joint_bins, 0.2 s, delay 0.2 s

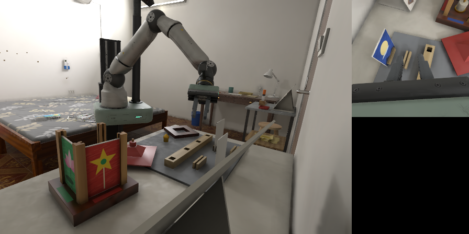R joints -45 36 -15 97 -52 46 -71, 613 208 174, 56 -44 -70, -62 -78 0, 28. Torso joints 463. Base. Camera 1138 -149 320, -87 44 -25, 43 90 7

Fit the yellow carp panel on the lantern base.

121 147 133 94 145 162 137 66 128 128 128 128
